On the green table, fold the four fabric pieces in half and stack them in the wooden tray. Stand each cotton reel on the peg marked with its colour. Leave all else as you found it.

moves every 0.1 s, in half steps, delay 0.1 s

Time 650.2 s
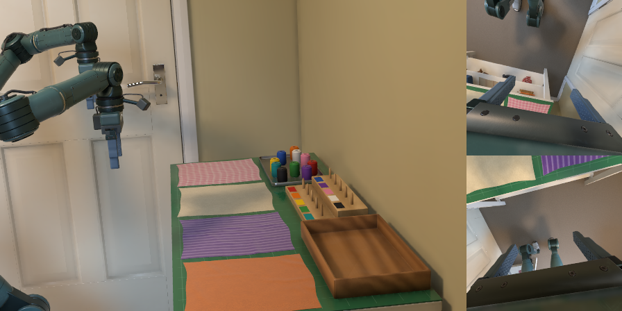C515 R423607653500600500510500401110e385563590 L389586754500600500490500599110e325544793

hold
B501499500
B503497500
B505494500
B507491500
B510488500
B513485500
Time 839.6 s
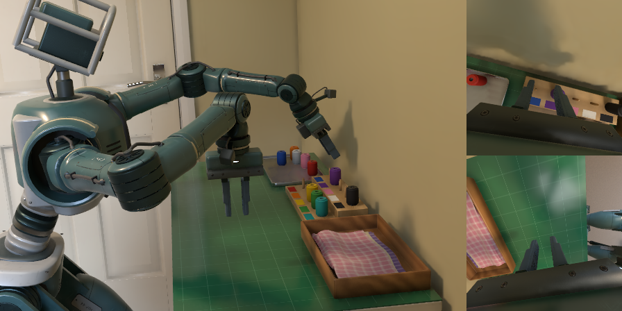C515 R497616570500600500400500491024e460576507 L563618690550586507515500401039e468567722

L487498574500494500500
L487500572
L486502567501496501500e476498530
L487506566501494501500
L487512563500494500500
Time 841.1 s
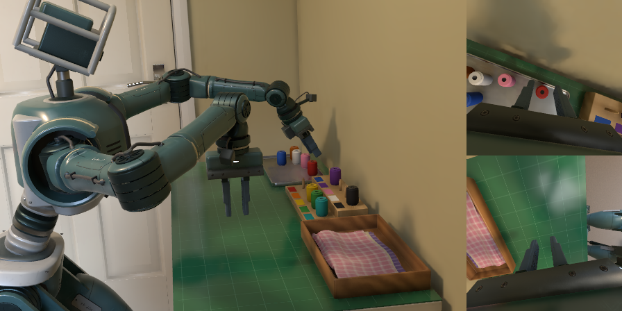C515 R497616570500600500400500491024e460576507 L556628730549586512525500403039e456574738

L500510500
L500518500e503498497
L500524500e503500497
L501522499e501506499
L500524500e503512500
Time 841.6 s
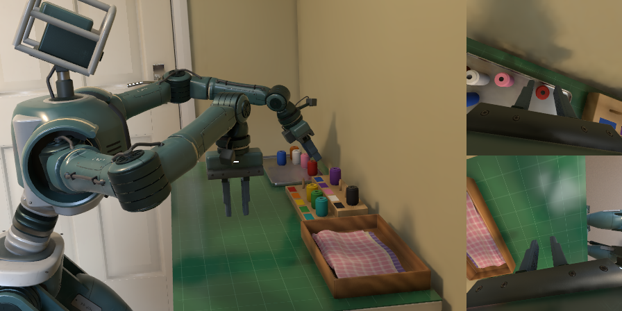C515 R497616570500600500400500491024e460576507 L556632730549586512525500403039e456575738

L500524500
L500524500
L500522500
L500524500
L500522500
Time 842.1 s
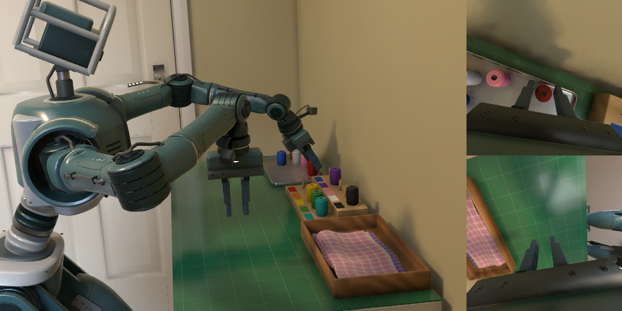C515 R497616570500600500400500491024e460576507 L556638730549586512525500403039e457577738

L500514500
hold
hold
hold
L499500499500500500461
hold
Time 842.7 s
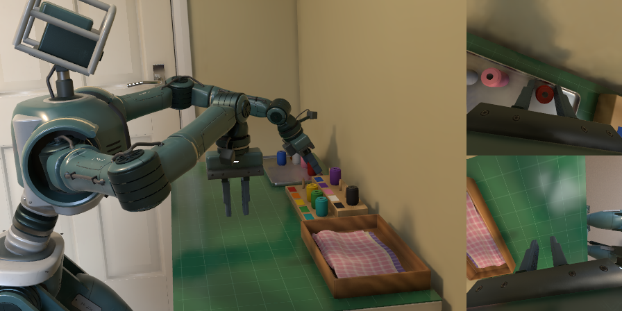C515 R497616570500600500400500491024e460576507 L556641730549586512525500403038e457579738

hold
hold
hold
hold
L501486501
L501472501
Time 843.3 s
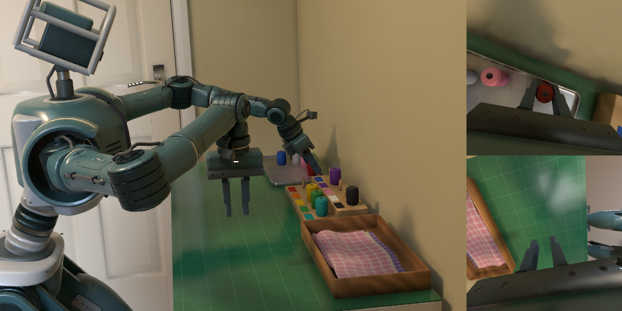C515 R498616570500600500400500491024e460576507 L556640730549586512525500403029e457578738

L500464500
L499464499
L500464497
L499464496
L498464491
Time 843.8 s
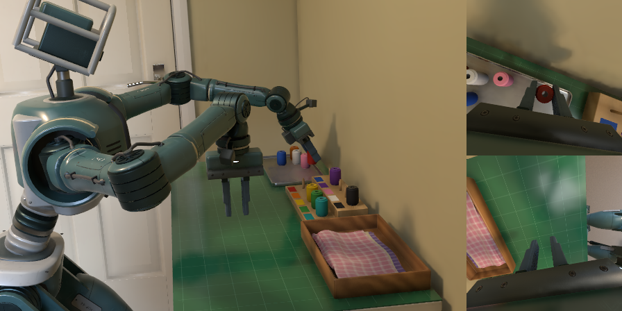C515 R497616570500600500400500491024e460576507 L556630729549586512525500403029e456574738

L496466487e496478498
L495470477500502500500
L493472466500504500500
L489474450500506500500
L487476439500506500500
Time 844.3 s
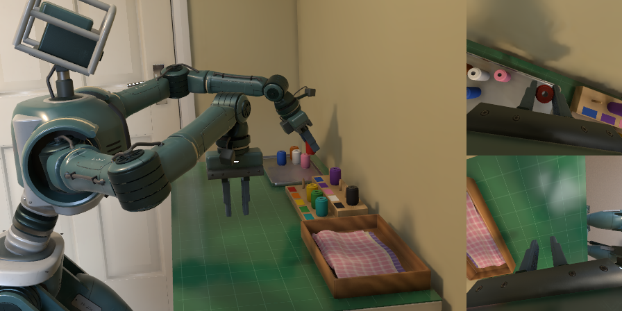C515 R497616570500600500400500491024e460576507 L554621721549586511522500402029e455570738

L485478430499506501500
L482482427499508501500e503476489
L482486427500508500500e505478487
L483490431500506500500
L486500437500506500500
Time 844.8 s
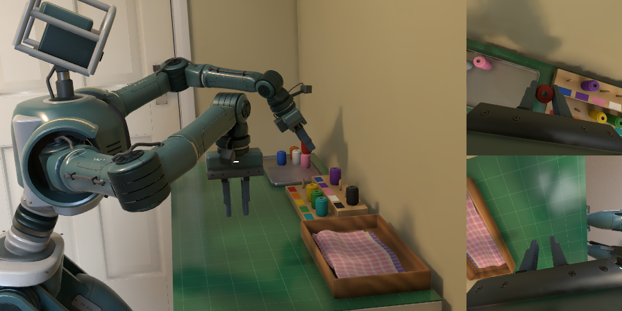C515 R497616570500600500400500491024e460577507 L549617702550586508516500401029e456565735

L487508441500508500500
L488516449499506501500
L491520457499504501500
L493526471
L495530483
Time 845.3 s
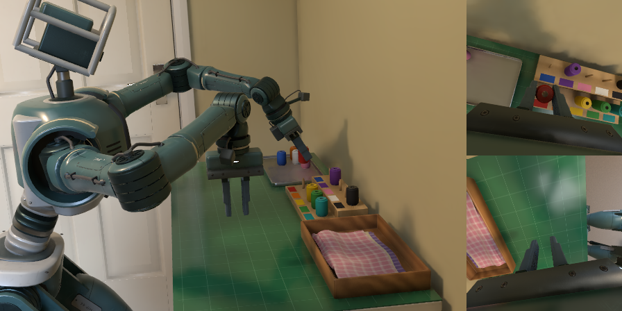C515 R497616570500600500400500491024e460576507 L546621689550587506511500401029e459566732

L498536491
L499536496e506508497
L499522496
hold
hold
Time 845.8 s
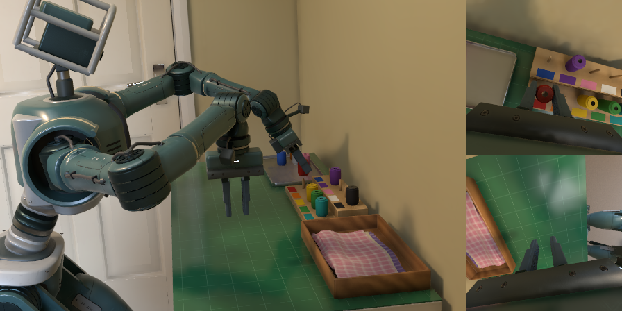C515 R497616570500600500400500491024e460576507 L545628687550587505511500401029e461567732

hold
L500504503
L500506503
L500508500
L500508500
L500508500
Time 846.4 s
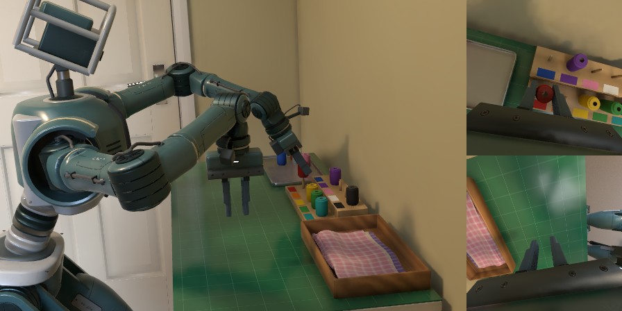C515 R497616570500600500400500491024e460576507 L545630688550587505511500401029e461568732

L500508500
L500508500
L500508500
L500506500
hold
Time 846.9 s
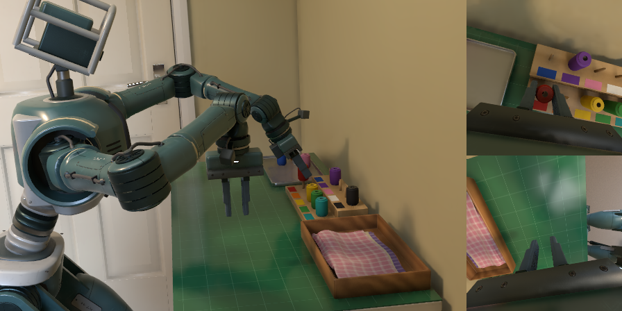C515 R497616570500600500400500491024e460576507 L545632688550587505511500401029e461569732

hold
hold
L500506500
L500512500
L500516500
L500518500
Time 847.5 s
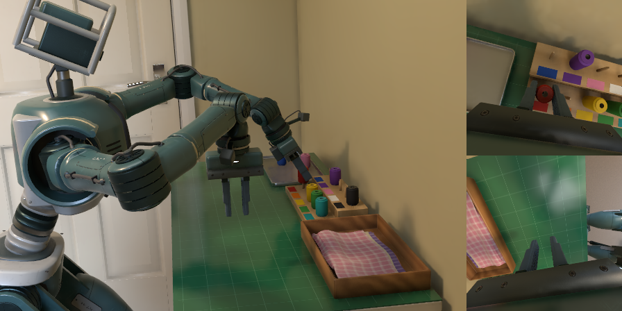C515 R497616570500600500400500491024e460576507 L545634688550587505511500401029e461570732

L500516500
L500514500
hold
hold
hold
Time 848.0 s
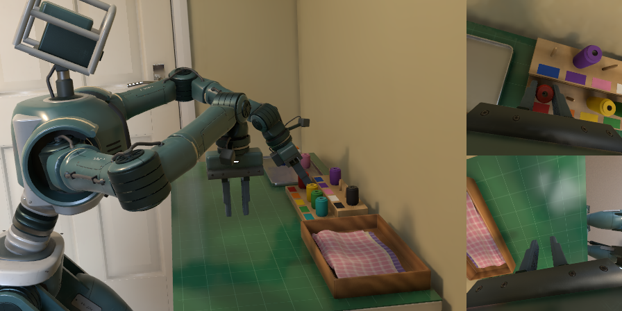C515 R497616570500600500400500491024e460576507 L545637688550587505511500401029e462572732

L500500500500500500510
hold
hold
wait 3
L500496500
L500490500
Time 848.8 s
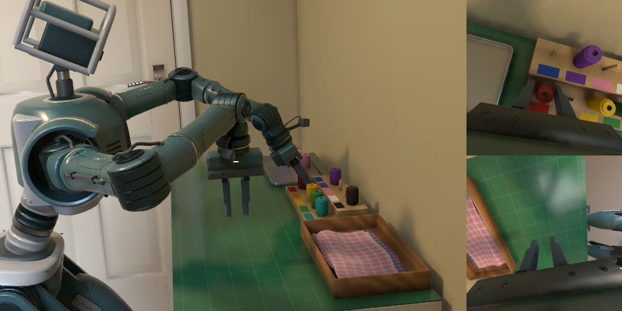C515 R497616570500600500400500491024e460576507 L545637688550587505511500401039e462572732

L500482500
L500476500
L500472500
L500468500
L500466500
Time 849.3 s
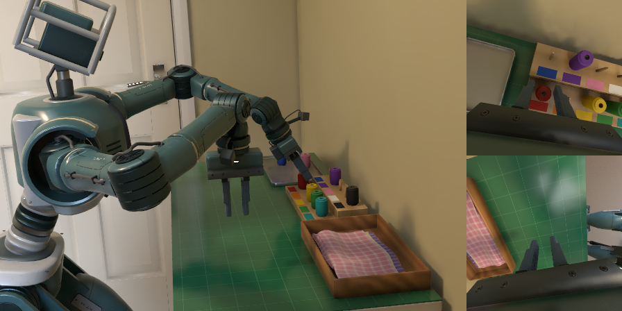C515 R497616570500600500400500491024e460576507 L545631688550587505511500401039e461569732

L500466500e496482498
L500472500e496482498
L500488500
hold
hold
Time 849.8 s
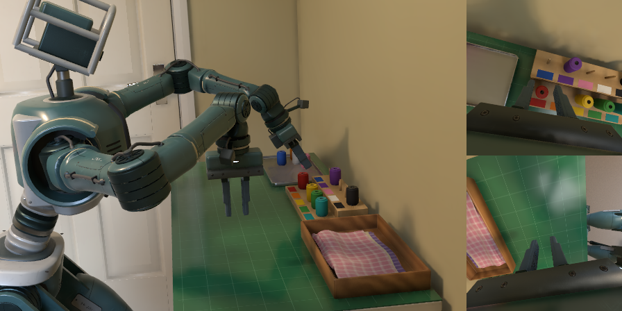C515 R497616570500600500400500491024e460576507 L545624688550587505511500401039e460566732

hold
L504496534500496500500
L508494568500492500500
L508494580500490500500
L507496578500490500500
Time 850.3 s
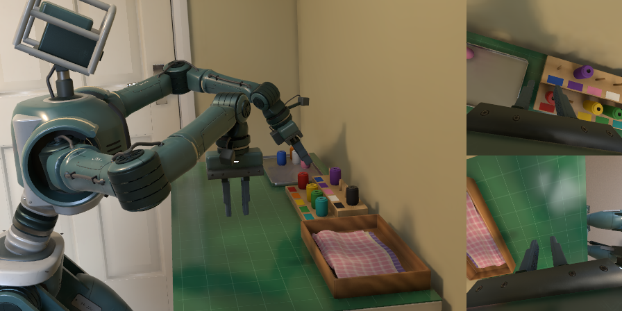C515 R497616570500600500400500491024e460576507 L547624699549587508516500401039e457567736

L507496575501490499500e479500519
L508498577501490499500
L508498574500490500500
L508502574500490500500
L508502577500490500500
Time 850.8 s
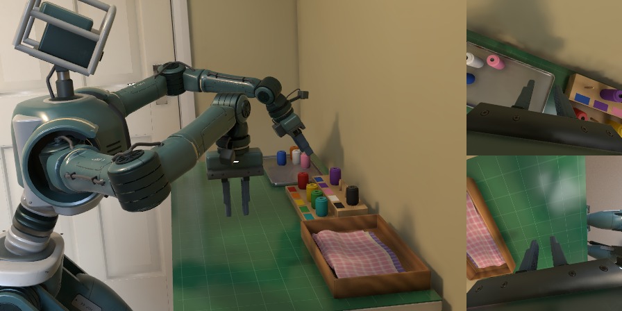C515 R497616570500600500400500491024e460576507 L549623720549587513525500403039e453569740

L508504577500490500500
L507506575500488500500e496502504
L507504575500488500500e500506503
L507504570501490499500e501506501
L506508563501492499500e501510501
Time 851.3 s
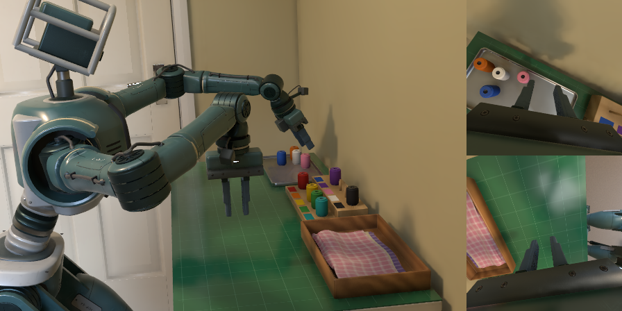C515 R497616570500600500400500491024e460576507 L552624741547587517535500406039e451571742

L505506550500494500500
L504508540
L504512528
L502514520
L501510510
